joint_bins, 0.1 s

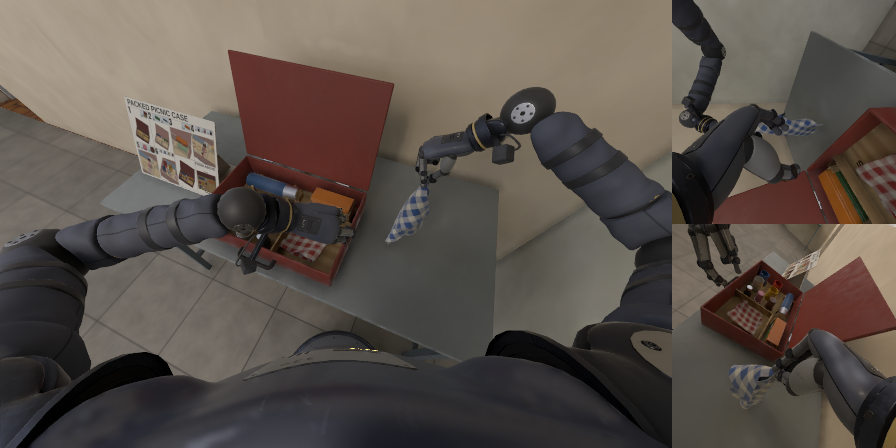R joints 50 61 -43 106 94 -73 -26, 493 -245 309, -5 2 -100, 47 88 0, 0, tips 15 41 122, 24 46 124, 5 38 120, -10 43 56, -22 42 51. L joints 57 44 -76 132 57 -46 -44, 395 -8 272, 58 -28 -77, 44 90 0, 57, tips 15 -11 125, 23 -83 126, 7 -83 125, -10 -40 66, -21 -39 59. Torso joints 830. Base. Head -3 58. Camera 119 -4 727, 53 -3 -85, -5 -100 0

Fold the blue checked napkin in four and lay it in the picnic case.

132 127 129 129 129 123 132 0 128 128 128 128 128 128 128 128 128 128 128 128 128 128 128 128 128 128 128 128 128 128 151 128 128 128 128 128 128 128 128 128 128 128 128 128 128 128 128 128 128 128 128 128
